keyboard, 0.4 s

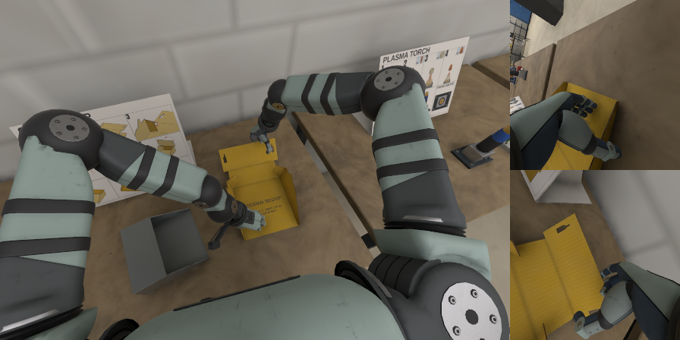R 24 581 457, 19 94 -27, -55 33 77, 42, tips 13 2 99, 12 77 100, 5 36 63, -8 34 55. L -33 639 196, -27 94 22, -95 -29 6, 72, tips 13 3 105, 18 -81 105, 3 -82 105, -11 -83 102. Base. Head -13 58. Camera 665, 0 85 53, 100 0 0

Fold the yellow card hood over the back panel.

R> d24 r45 s56 i4 q10 j3 x1 index 0 -1 -1 L> x1 index 0 -1 1
